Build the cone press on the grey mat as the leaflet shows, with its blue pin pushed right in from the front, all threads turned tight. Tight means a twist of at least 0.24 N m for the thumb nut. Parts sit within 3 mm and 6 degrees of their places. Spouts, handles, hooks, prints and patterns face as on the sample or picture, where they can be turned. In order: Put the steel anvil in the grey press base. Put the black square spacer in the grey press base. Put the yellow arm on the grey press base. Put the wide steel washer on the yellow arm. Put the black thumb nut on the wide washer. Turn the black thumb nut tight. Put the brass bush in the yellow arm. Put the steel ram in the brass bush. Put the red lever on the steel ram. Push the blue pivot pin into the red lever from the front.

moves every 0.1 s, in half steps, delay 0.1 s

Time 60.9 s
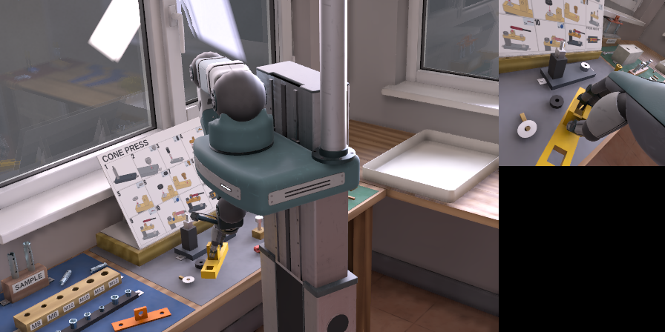C523 R464749681467594506518500598019t516530624i524564626m507564625e469624693

R501538498
R503546499t503531487
R500538500
R500524500
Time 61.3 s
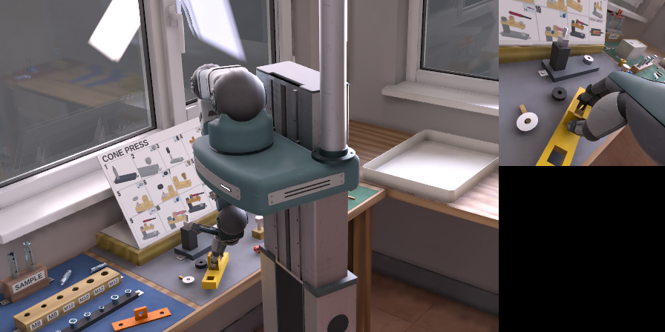C523 R464758680467594506518500598019t515530624i524564626m507564625e469632692

R501510498
hold
hold
hold
R500500500t503524492i498487496m499488495
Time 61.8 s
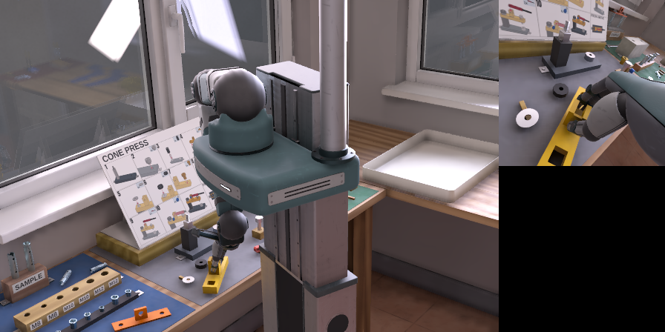C523 R464760680467594506518500598019t515530624i524564626m507564625e469635691

Rt501508498i499495499m499496499
R500498500t500499500i500501500m500501500
Rt500497500i500503500m500503500
Rt500496500i500505500m501505500
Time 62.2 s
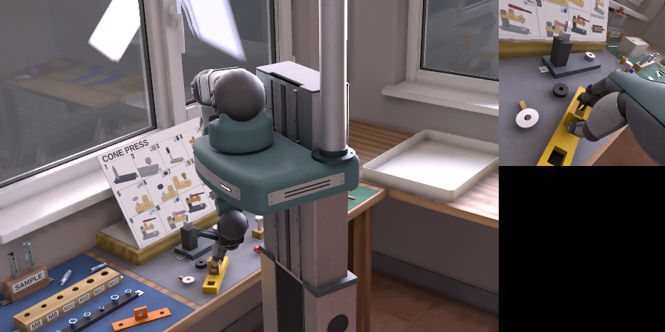C523 R464760680467594506518500598024t515527625i524566626m507566625e469635691

Rt500489499i500512499m500512499
Rt500491500i500509500m500508500
Rt500495500
Ri500501500
